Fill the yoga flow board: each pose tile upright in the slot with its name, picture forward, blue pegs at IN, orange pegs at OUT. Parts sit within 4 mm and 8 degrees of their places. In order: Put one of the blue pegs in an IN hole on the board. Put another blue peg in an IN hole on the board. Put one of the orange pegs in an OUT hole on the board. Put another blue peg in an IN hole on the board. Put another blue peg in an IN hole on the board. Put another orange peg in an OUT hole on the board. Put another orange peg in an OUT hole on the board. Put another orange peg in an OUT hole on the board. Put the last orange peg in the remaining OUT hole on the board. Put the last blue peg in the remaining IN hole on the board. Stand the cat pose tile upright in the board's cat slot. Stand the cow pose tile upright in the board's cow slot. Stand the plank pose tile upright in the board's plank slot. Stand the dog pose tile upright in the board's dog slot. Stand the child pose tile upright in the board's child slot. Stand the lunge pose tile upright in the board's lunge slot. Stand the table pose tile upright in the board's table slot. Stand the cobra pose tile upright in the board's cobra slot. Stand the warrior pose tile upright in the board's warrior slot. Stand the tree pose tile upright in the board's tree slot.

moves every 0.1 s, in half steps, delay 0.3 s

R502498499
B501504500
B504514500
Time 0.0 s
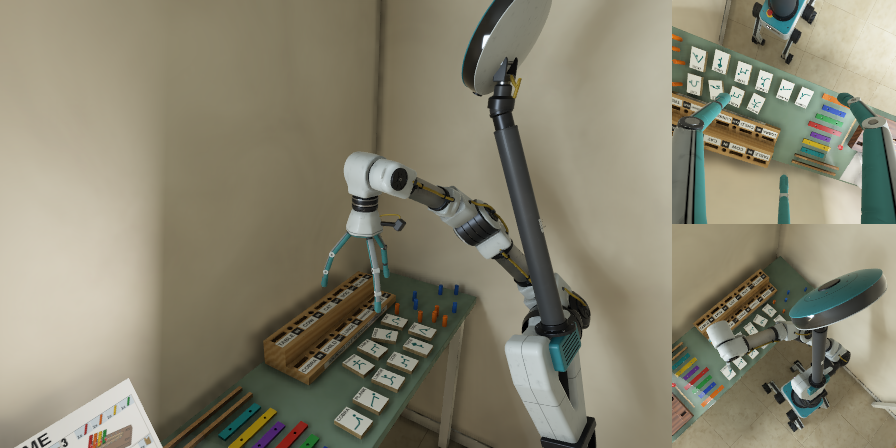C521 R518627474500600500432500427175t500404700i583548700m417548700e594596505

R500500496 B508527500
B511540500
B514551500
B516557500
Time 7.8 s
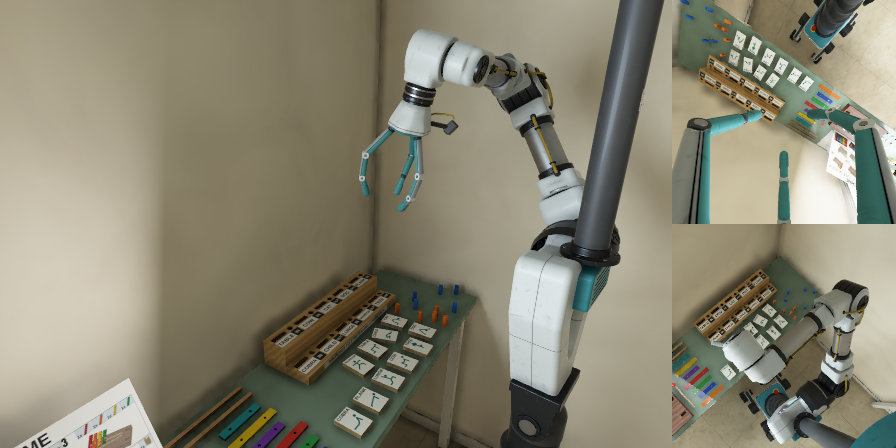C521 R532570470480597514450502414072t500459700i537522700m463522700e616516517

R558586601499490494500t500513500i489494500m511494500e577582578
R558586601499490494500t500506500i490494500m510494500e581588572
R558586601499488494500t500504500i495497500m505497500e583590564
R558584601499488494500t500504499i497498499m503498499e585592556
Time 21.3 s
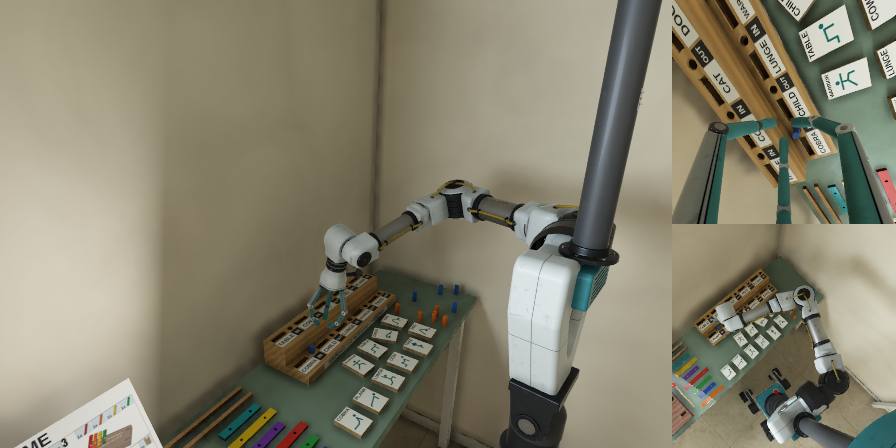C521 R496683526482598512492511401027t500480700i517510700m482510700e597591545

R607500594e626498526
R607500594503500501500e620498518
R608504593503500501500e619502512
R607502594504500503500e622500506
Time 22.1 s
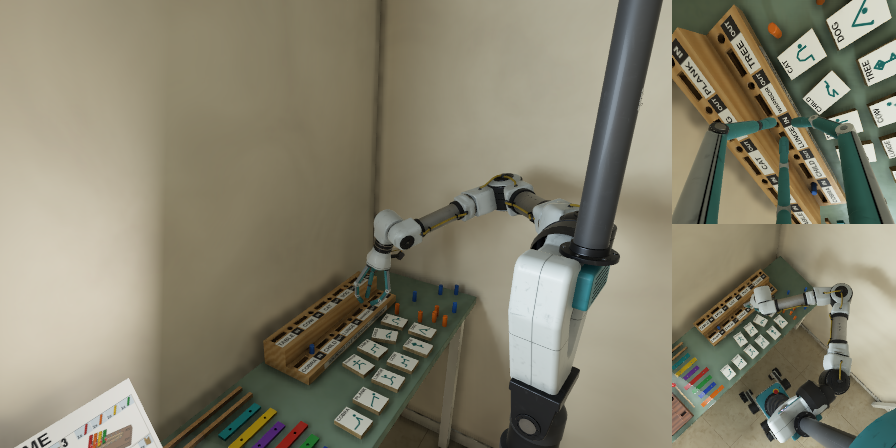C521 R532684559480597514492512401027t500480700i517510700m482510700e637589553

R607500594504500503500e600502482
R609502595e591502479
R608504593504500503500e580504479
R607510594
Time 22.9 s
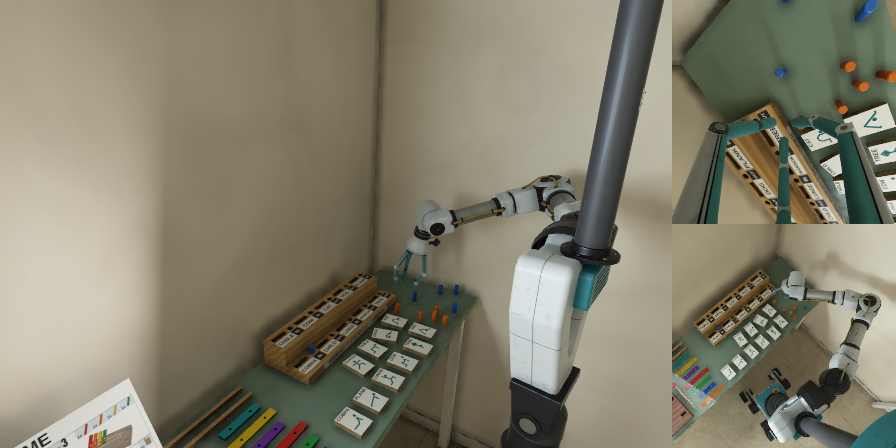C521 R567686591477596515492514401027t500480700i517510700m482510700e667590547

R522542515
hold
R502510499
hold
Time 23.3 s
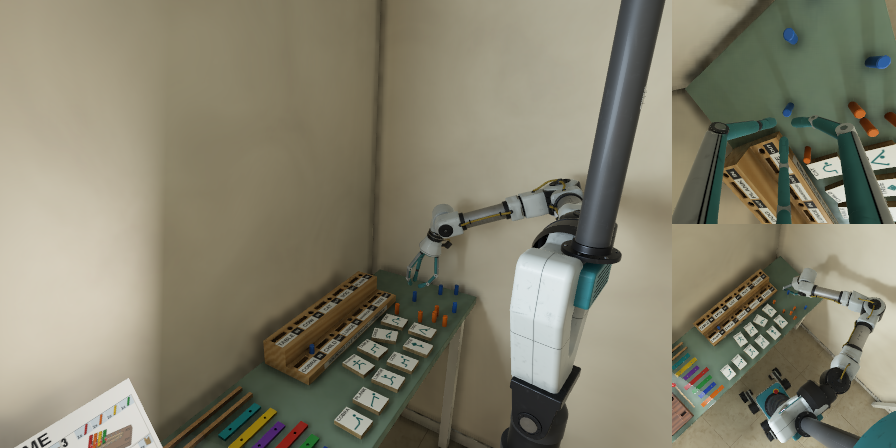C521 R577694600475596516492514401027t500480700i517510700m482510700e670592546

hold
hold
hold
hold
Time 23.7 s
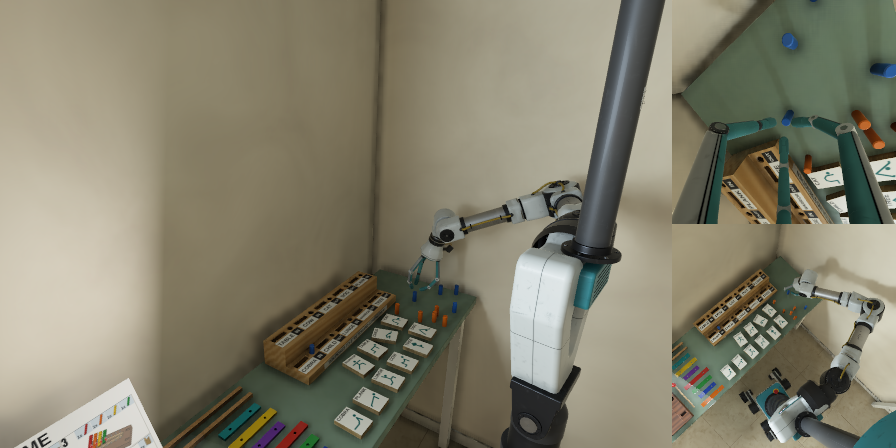C521 R578697601475596516492515401027t500480700i517510700m482510700e670593546

hold
R498494496
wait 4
R499510498
R497524499503500501500
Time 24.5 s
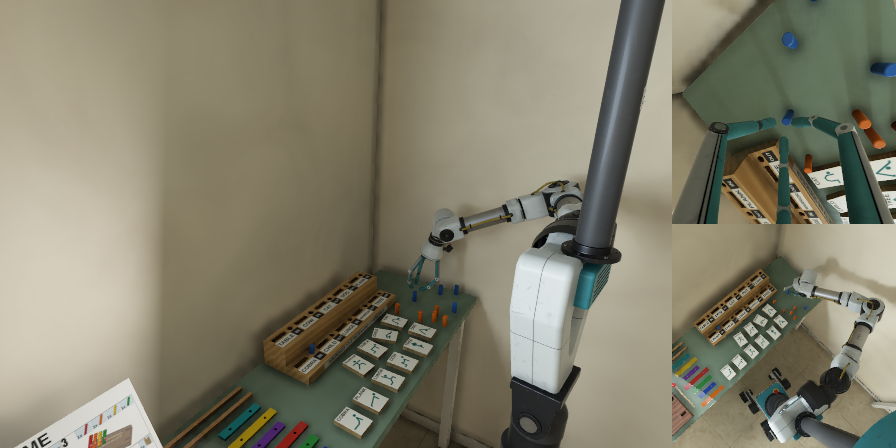C521 R577696601475596516492515401027t500480700i517510700m482510700e670593546

R497534499
R496534497t500504500i497499500m503498500
R498528496t500506500i495497500m505497500
R498520496t500506500m505497500
Rt500506500i495497500m505497500
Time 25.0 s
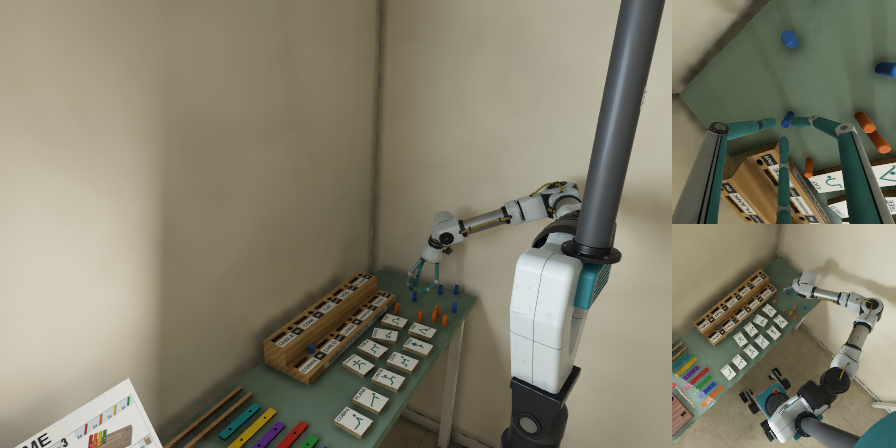C521 R577700601475595517492515402027t500480700i517510700m482510700e668594546

R501504497t500506500i495497500m505497500
Rt500502499i499499499m502499499
Rt500506498i494497498m507496497
Rt500510496i489494495m512493495
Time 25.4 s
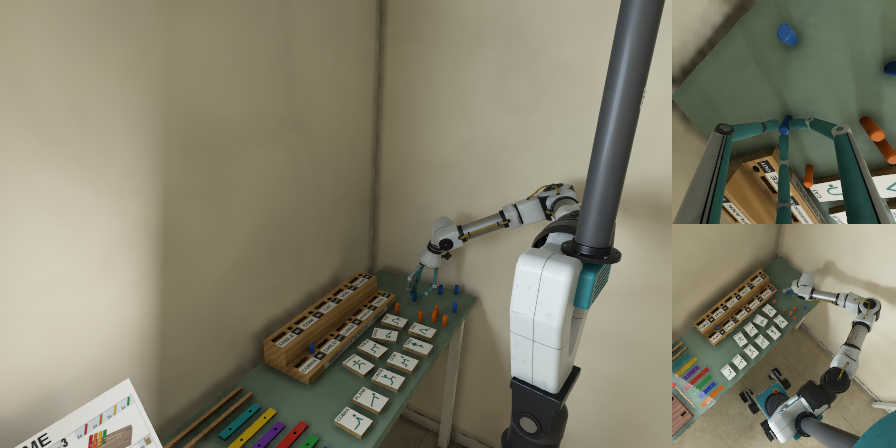C521 R577704601475595517492516402014t500487700i512507700m488507700e668595547

Rt500512495i485492494m515492494
R498488496
R494470494t500510496
R481448486499502498500i486491495m515491494e496482502
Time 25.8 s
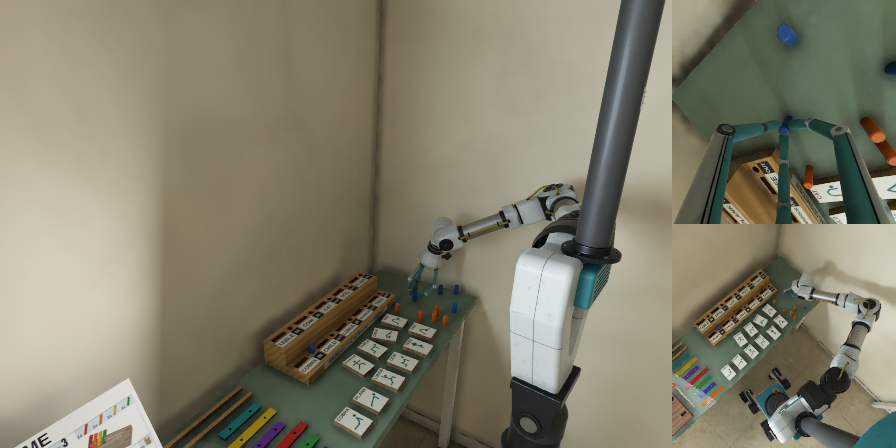C521 R577704601475595517492516402012t500489700i511507699m489506700e667595547

R459432470i486491494e489478506
R432430451498500496500e472478511
R407442435e448484517
R392452425498500496500
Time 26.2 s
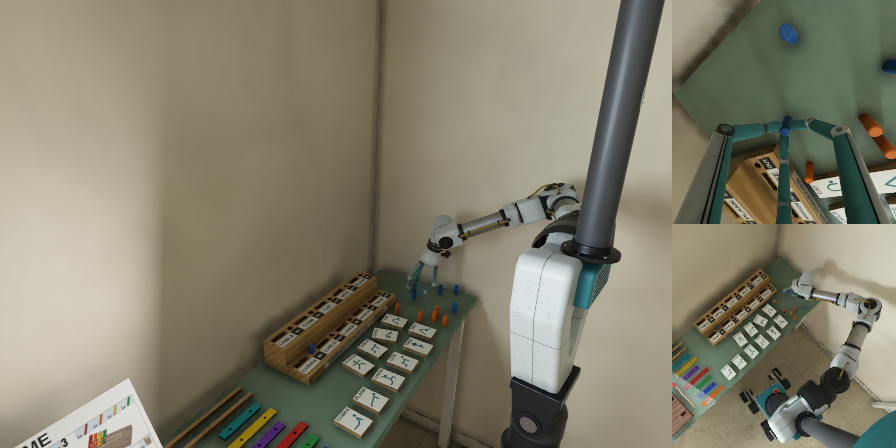C521 R575699600475595517492515402011t500490699i511507699m489507700e667593547

R385464420498500496500
R383474416
R381476417496500497500e407494517
R381476417e399492515
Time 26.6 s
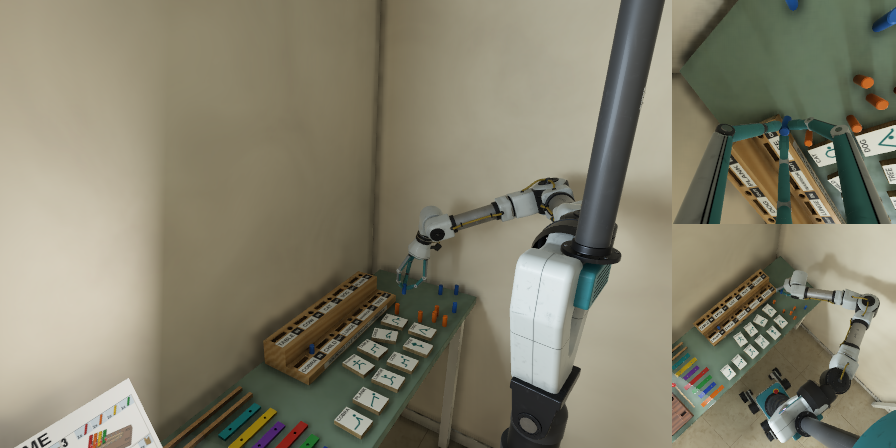C521 R560690590477596516492515401011t500490699i511507699m489506700e658591550

R381474417e398490510
R381476417499500498500e391494505
R383476416499500498500e388496500
R381476417498500496500e387494494
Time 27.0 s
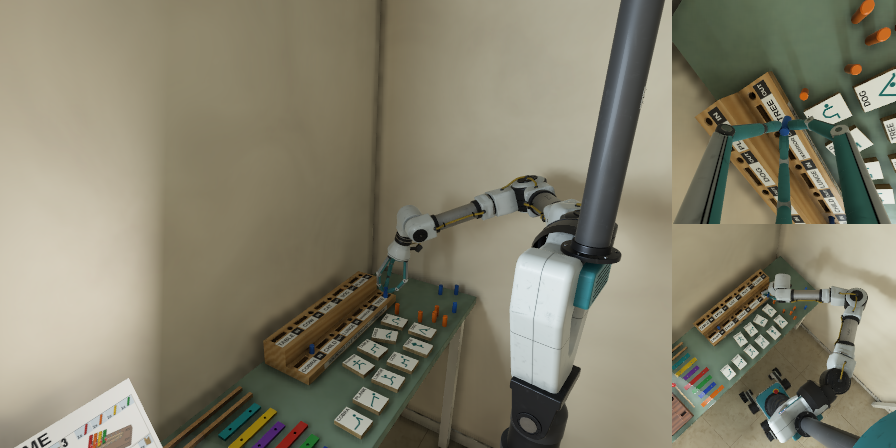C521 R541687577478597515492513401011t500490699i511507699m489506700e641590552

R381476417t500509497m516492493e386494488
R381476417e385494481
R381476417497500499500e384496475
R383476416e382498469
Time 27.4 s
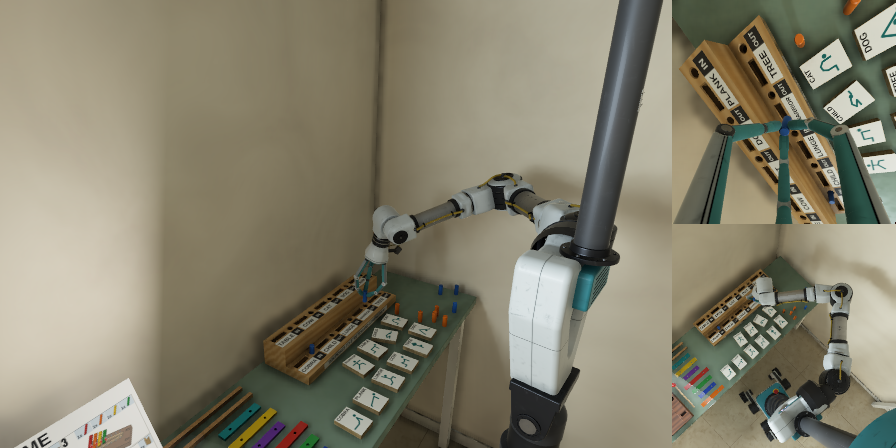C521 R521683564480597514492512401011t500490699i511507699m489506700e622588552

R383476416498500496500e378500460
R381476417e380496452
R381476417499500498500
R381478417499500498500
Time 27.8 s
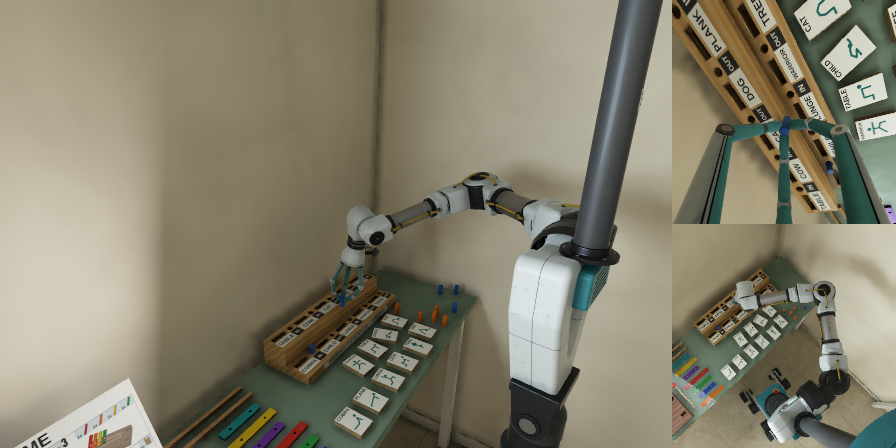C521 R499679549481597512492511401011t500489699i511506699m490506699e602587547

R382482414
R390494421499500498500i485493494m515492494
R402508431e401516424
R427520447499500498500
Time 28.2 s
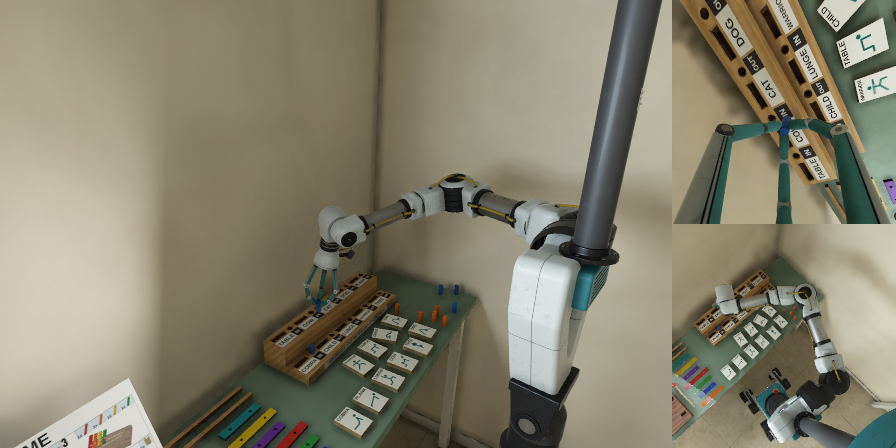C521 R482676537483598512492510401011t500489699i511506699m490506699e582587537

R457526467
R480522484
R494512494
hold
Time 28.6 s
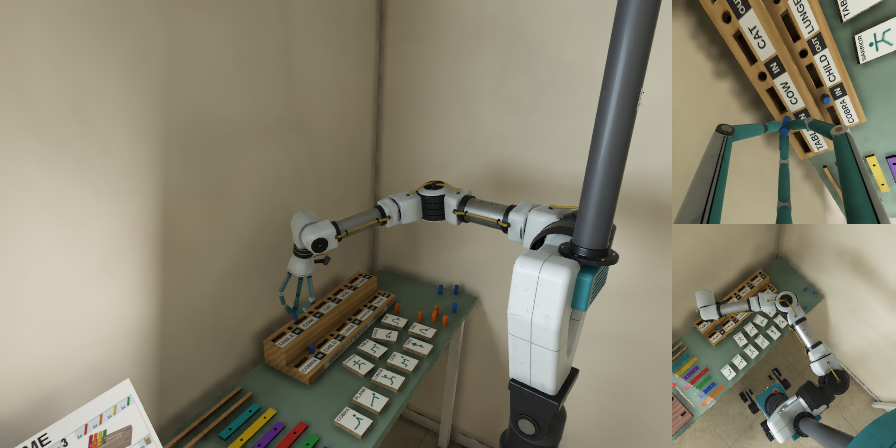C521 R466679526485598511492510401011t500489699i511507699m489506699e568590526

hold
hold
hold
hold
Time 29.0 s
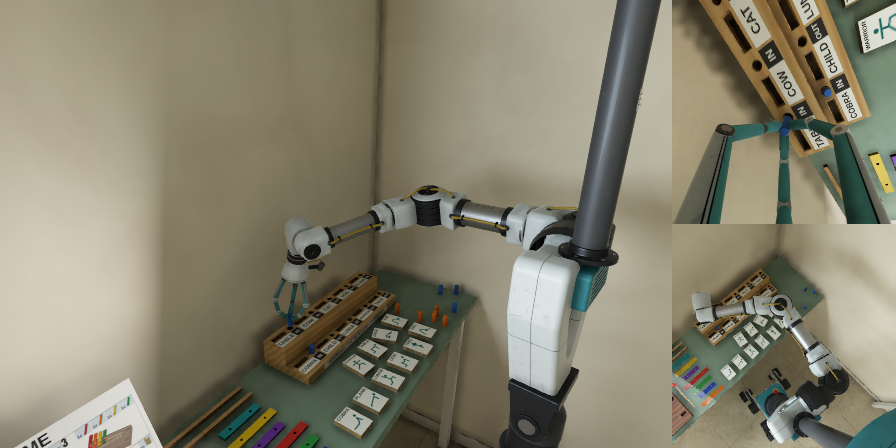C521 R465681525484598511492510401011t500489699i511506699m489506699e567591525

R501498497
R501500497
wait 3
R501502497
R499508498
R499516498
R501522497
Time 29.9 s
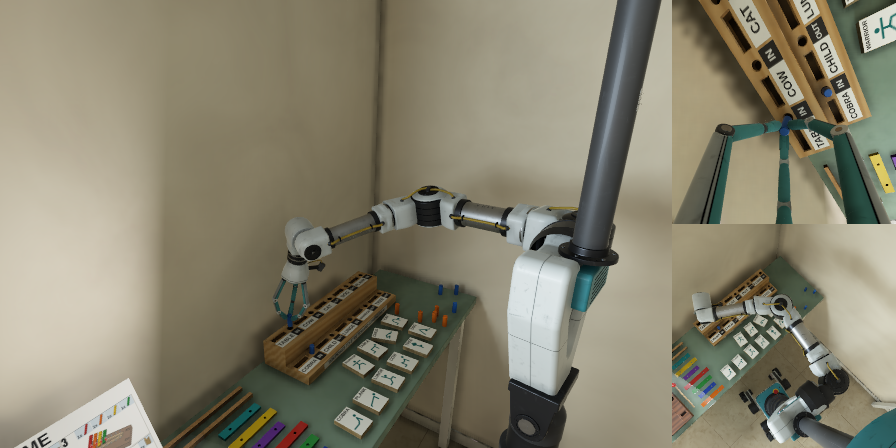C521 R465681526484598511492510401011t500489699i511506699m489506699e567592525

R501524497
R501522497500500500500
R501514497
hold
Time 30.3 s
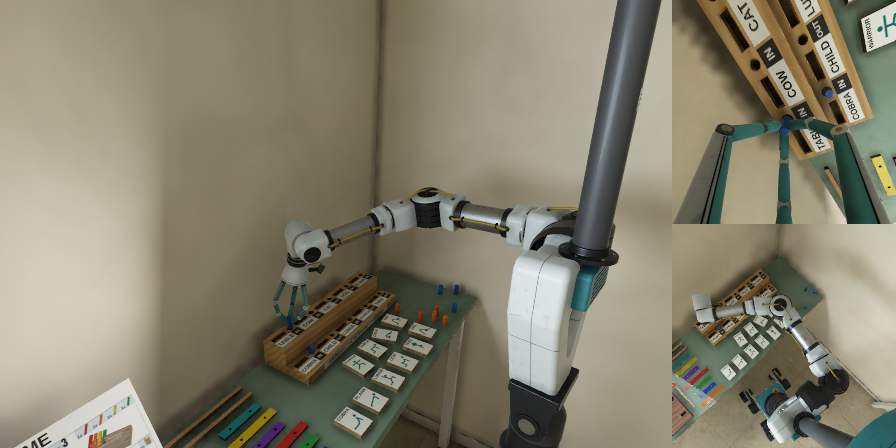C521 R465684526484598511492510401011t500489699i511506699m489506699e567594524

Rt500508498i484493494
hold
hold
R501500497t500505499i492496497m508496497
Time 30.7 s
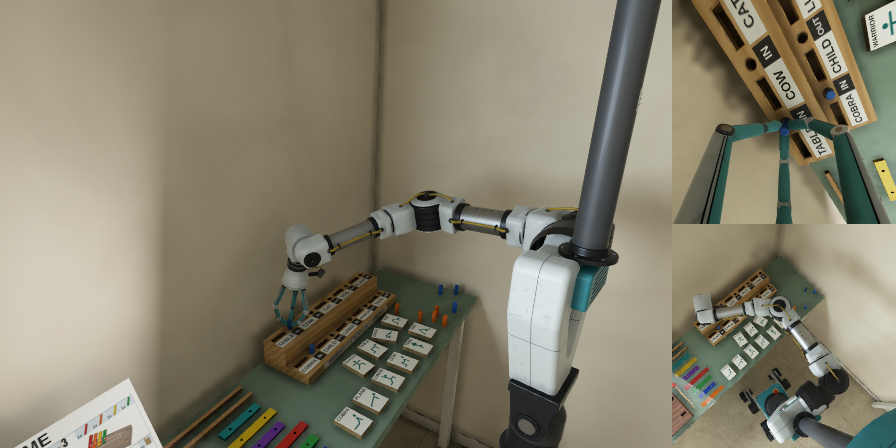C521 R465686526484598511492509401011t500489699i511506699m489506699e567595524

Rt500500499i500500501m500501500
R501500497t500499500i501501500m499501500
Rt500499500i501501500m499501500
Rt500498500i502501499m499501500
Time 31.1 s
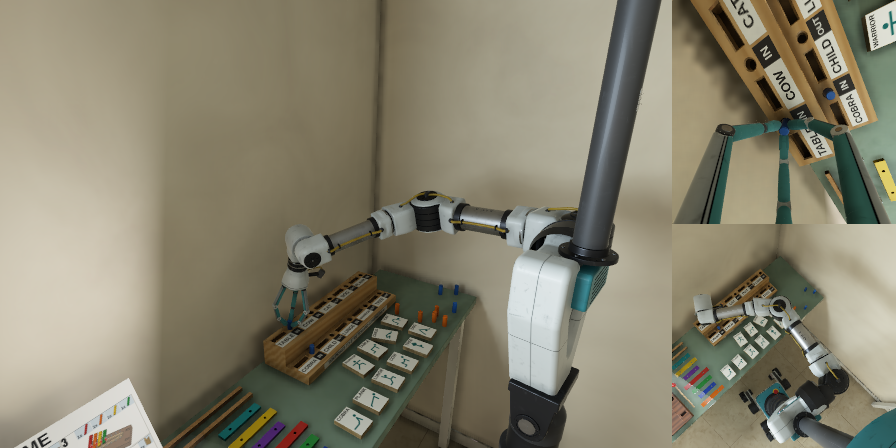C521 R465687526484598511492509401012t500489700i511506699m489506699e567595524

R501496497t500497500m498501500
R501480497t500494500i504502500m496502500
R504456498t500495500
R512426505501500502500
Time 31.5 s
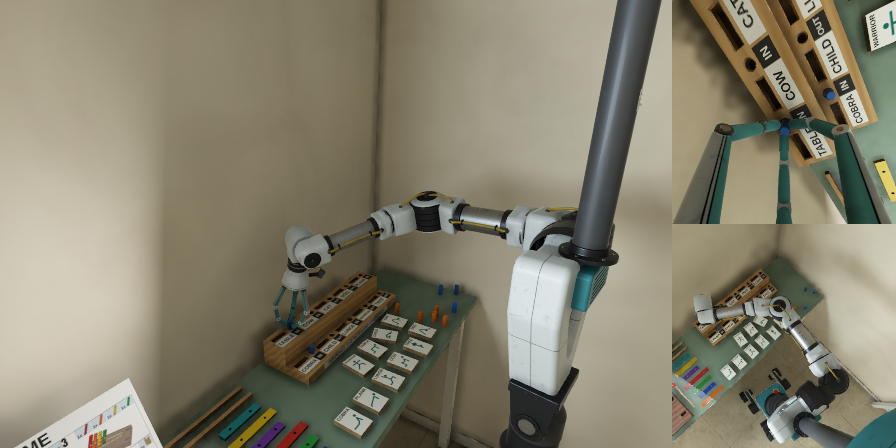C521 R465687526484598511492509401017t500486699i513508699m487508700e567595524

R527406512e531446531
R557412528502500504500t500499500e562446555
R587434546e588450568
R611474560502500504500i501500500
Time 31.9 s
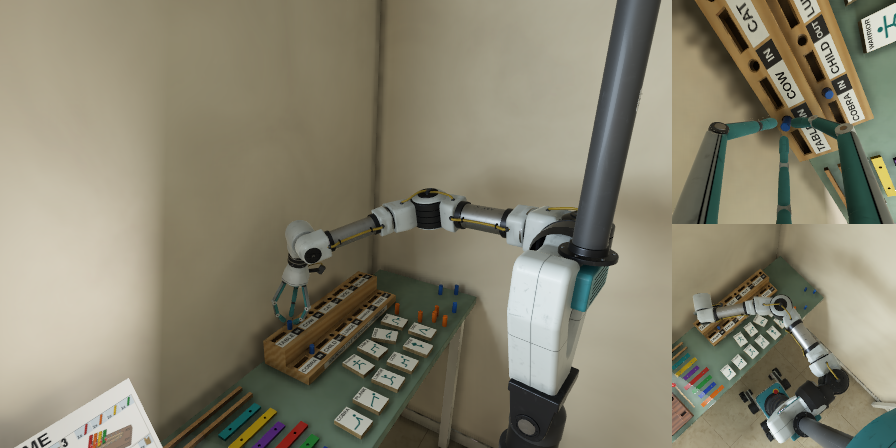C521 R466680526484598511492510401026t500481699i516510699m483510700e569590527

R619506567
R624528567501500502500
R624538567503500501500
R623540565e621514550
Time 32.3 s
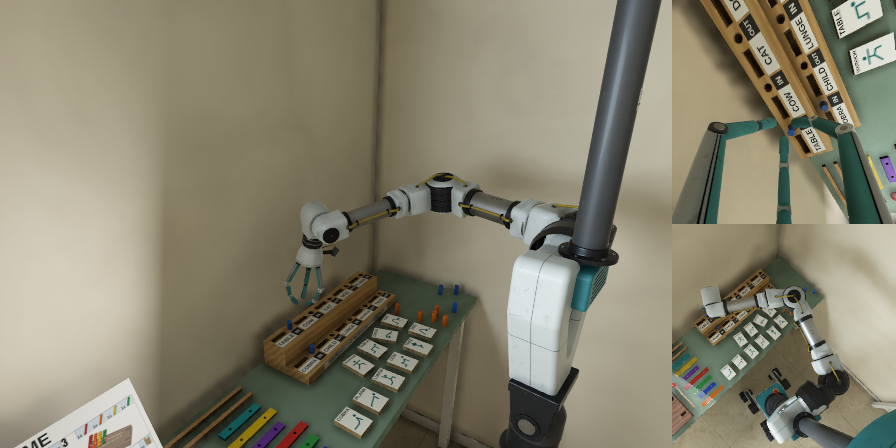C521 R479670534482598512492511401026t500480699i517510699m483510700e586584539

R623540565503498501500e619514542
R623540565502498504500e622512535
R622540568
R624540567502500504500
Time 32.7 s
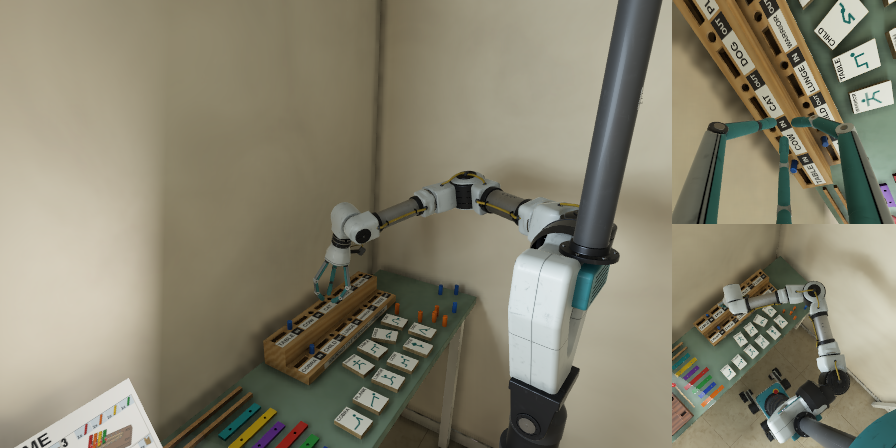C521 R500677546481597513492512401027t500480699i517510700m483510700e606587548

R624540567
R623540565504500503500
R621540566
R624542567502500504500e618514494
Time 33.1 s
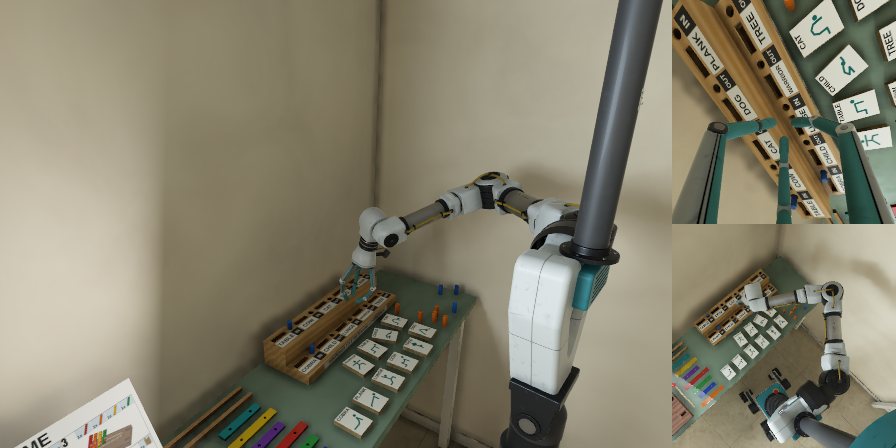C521 R523684559478597514492513401027t500480699i517510700m483510700e627589552

R621538566
R611534560502500504500
R595530553
R571522538503500501500
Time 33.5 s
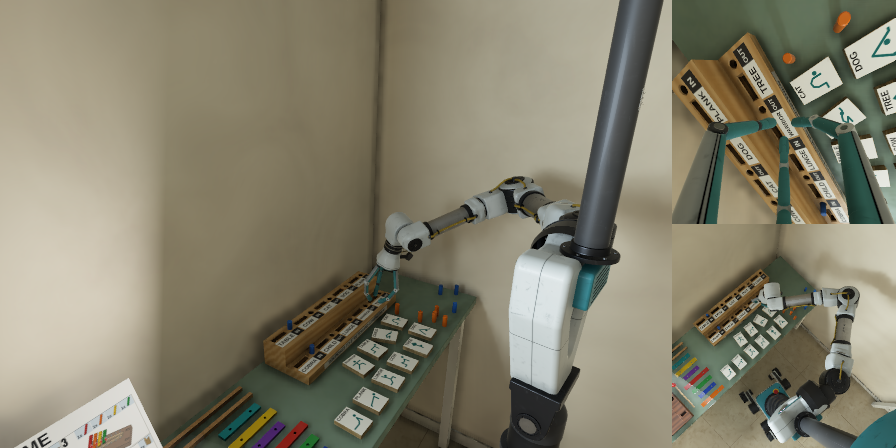C521 R540691569477596515492514401027t500480699i517510700m483510700e647592552

R548514524
R525506512
hold
hold
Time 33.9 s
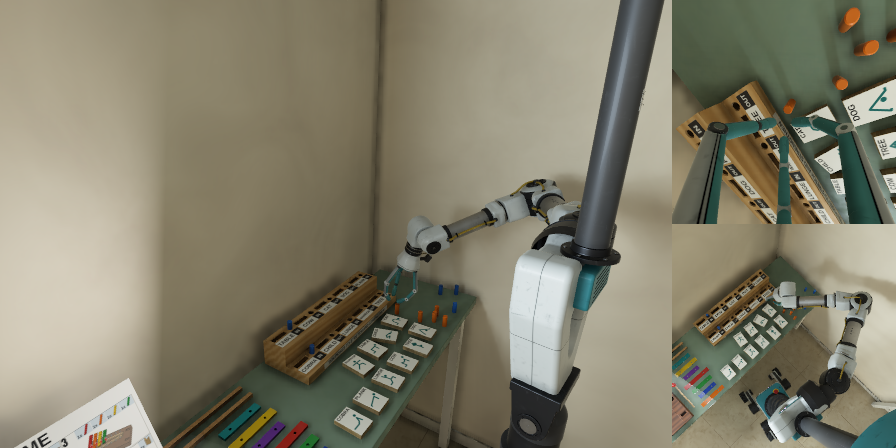C521 R555696578475596516492514401027t500480699i517510700m483510700e658593550

hold
hold
R500510496501500502500
R500522496
R500534496501502502500
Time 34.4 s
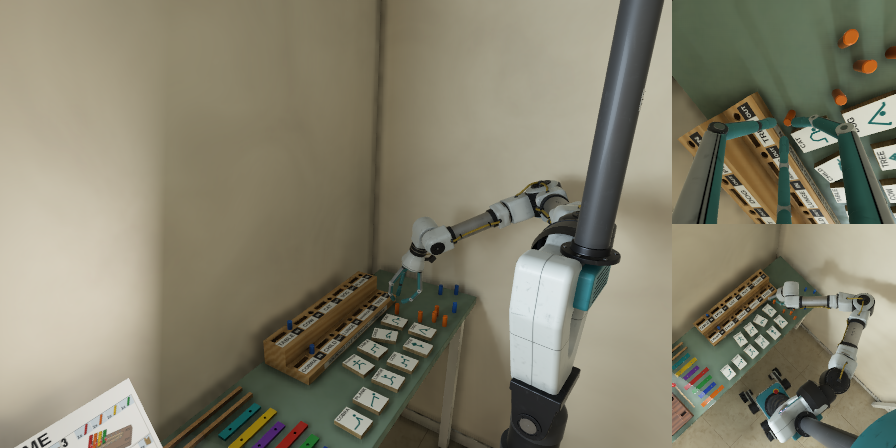C521 R557697579476596516492515401027t500480699i517510700m483510700e659594550

R500534496t500502500i497499500m503498500
R498528496t500505500i496498500m505497500
R500520496i496498500
R501510497t500505500i496497500m505497500
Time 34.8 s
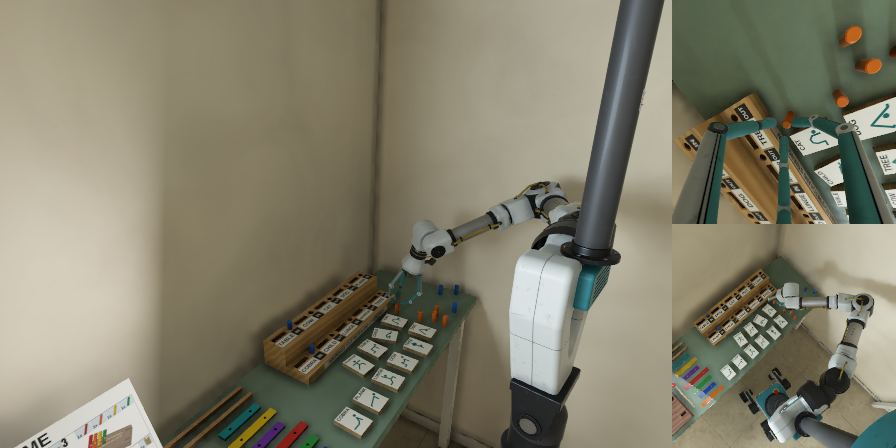C521 R557700579475595516492515401027t500480699i517510700m483510700e658596550

Rt500505500i496497500m505497500
Rt500505500i496498500m505497500
Rt500502499i496498498m504498498
Rt500506497i491495496m510494495
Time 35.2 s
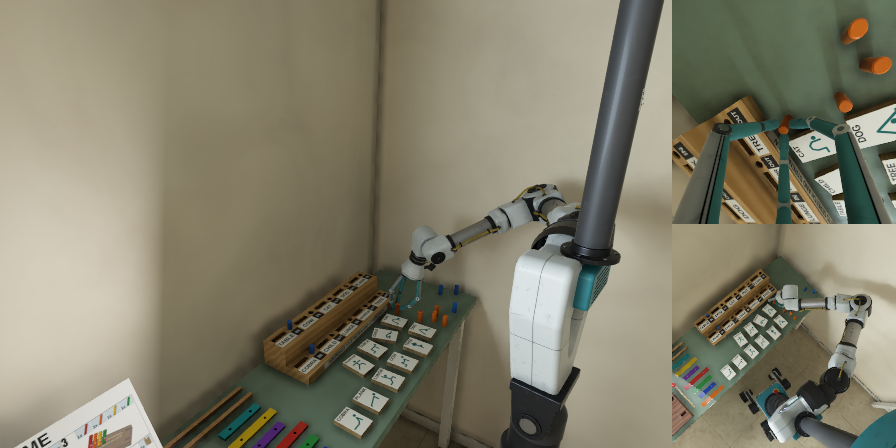C521 R557704579475595517491515402015t500486699i512507700m489506700e657597550

Rt500510496i486492494m514492493
R498488496t500511496m514492494
R494472494
R480454484e495478503
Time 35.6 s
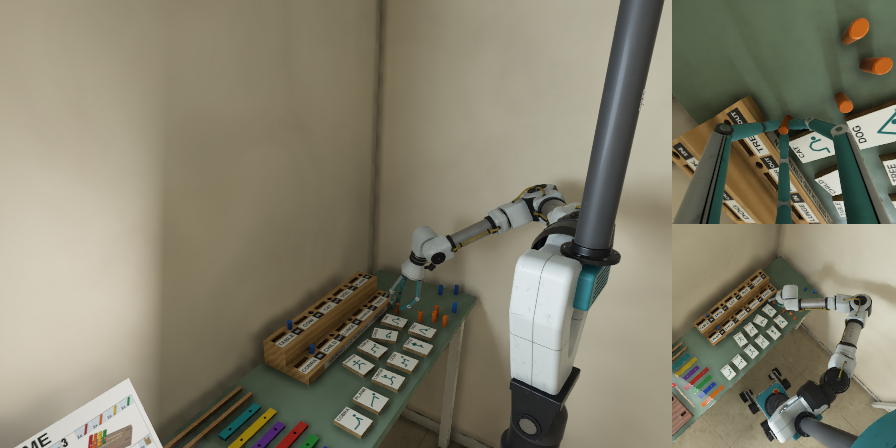C521 R557704579475595517491515402012t500487699i511506699m490506699e657597550

R460440469498500496500t500509497e474476507
R436440451e449478512
R412452436497498495500e425488514
R399468425497498495500e405494514
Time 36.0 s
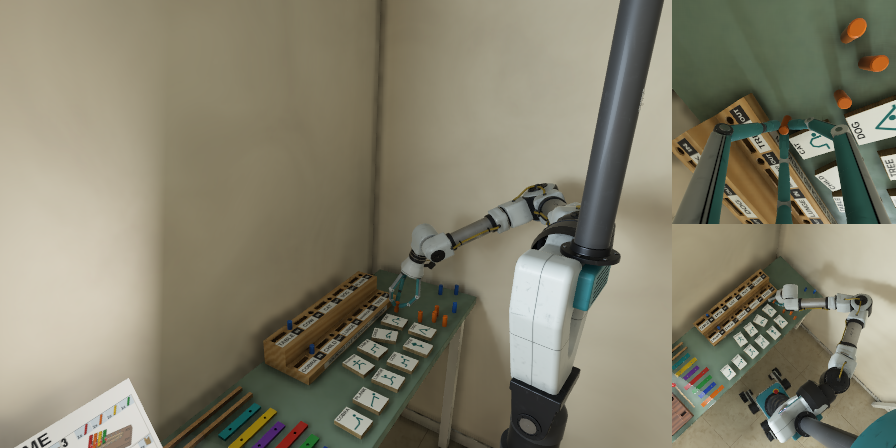C521 R555700578475595517491515402011t500488699i511507699m491506699e656594550

R392480420497500495500e394496511
R389488419497500495500e389500506
R391492418497500495500e384504500
R391494418e382506494
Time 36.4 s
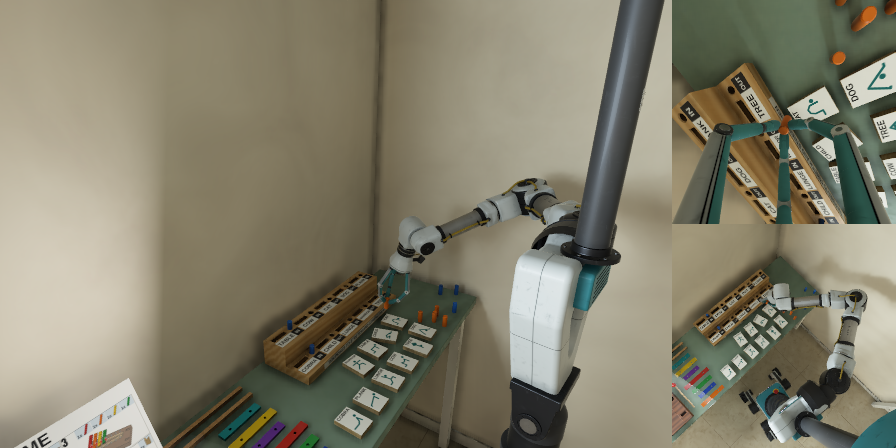C521 R542693568477596515492514401011t500488699i511507699m491506699e642592552

R391494418498500496500e381502488
R391494418498500496500
R389496419498500496500
R396500423498500496500
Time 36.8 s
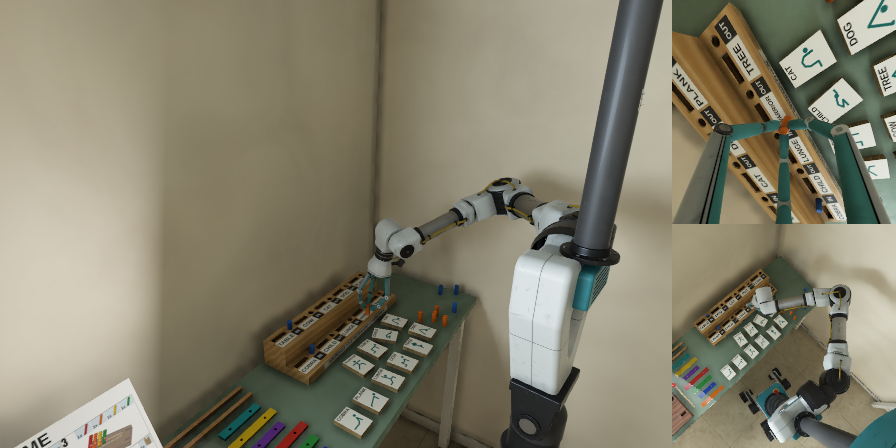C521 R524692555480597513492512401011t500488699i511507699m491506699e622593552

R407506430498500496500
R426510445496498497500
R452514463
R474512478
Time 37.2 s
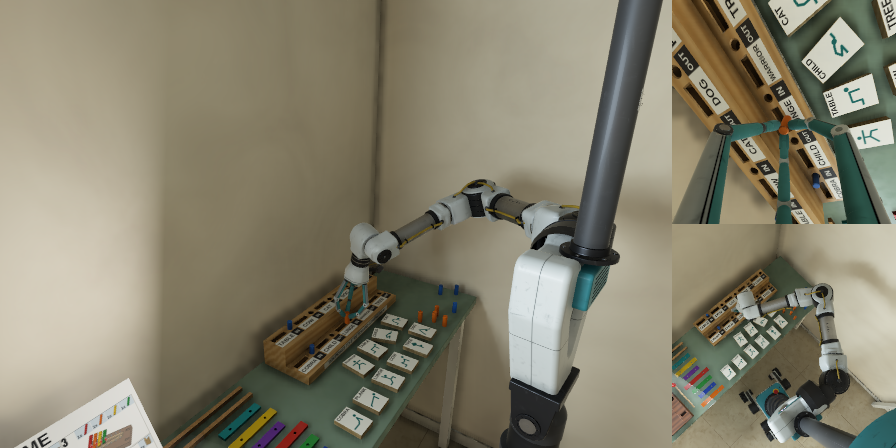C521 R506692542483598512493511401011t500488699i511507699m491506699e603594547

R491508489500500500500i487491495
hold
hold
hold
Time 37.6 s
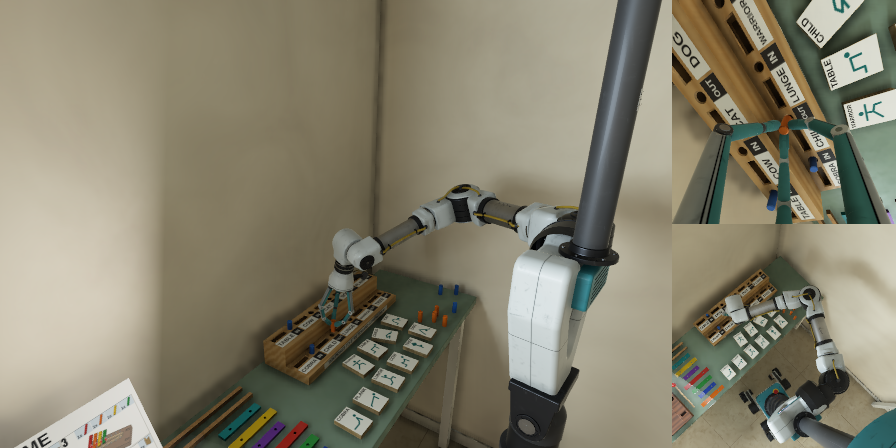C521 R498694536484598511494510401011t500488699i511506699m491506699e596596544

R499502498
R499508498e492500498
R499516498
R499520498
R500522496
